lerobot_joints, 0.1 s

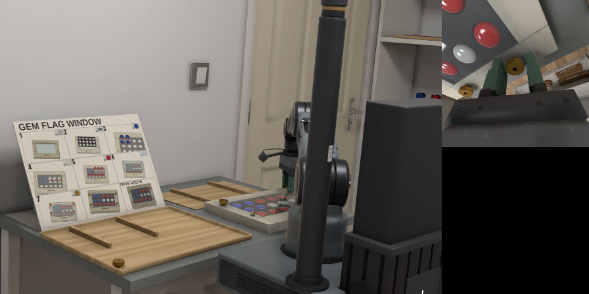R joints 43 65 45 0 71 -110, 517 -430 52, 0 0 -100, 92 -40 0, 32. Torso joints 471. Base. Camera -876 1196 561, 72 -67 -18, -67 -74 7
{"j1.pos": 43.2, "j2.pos": 64.6, "j3.pos": 44.7, "j4.pos": -0.1, "j5.pos": 70.7, "j6.pos": -109.8, "grip.pos": 34, "t1.pos": 470.9, "forward.pos": 0.0, "left.pos": 0.0, "turn_left.pos": 0.0}

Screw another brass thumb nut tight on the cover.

{"j1.pos": 43.2, "j2.pos": 64.5, "j3.pos": 44.9, "j4.pos": 0.0, "j5.pos": 70.5, "j6.pos": -129.5, "grip.pos": 22, "t1.pos": 470.9, "forward.pos": -0.1, "left.pos": 0.0, "turn_left.pos": 0.0}
